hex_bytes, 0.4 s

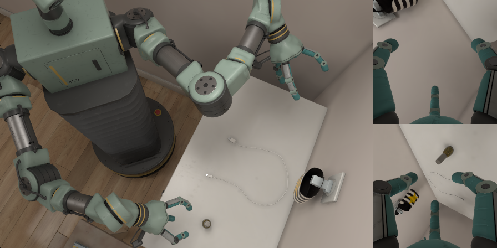R -29 913 5, 67 73 -8, -25 32 91, 69, tips 0 -43 146, 37 21 147, -37 21 147. L 330 781 400, 54 63 -57, -44 78 45, 134, tips 0 75 147, 65 -38 146, -65 -37 147. Camera 1111, -1 95 32, 100 1 0

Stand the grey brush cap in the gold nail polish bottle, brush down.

7F78027FB8008008008418008008008008008008008008008018008008008008000F2800800800800800800800800800
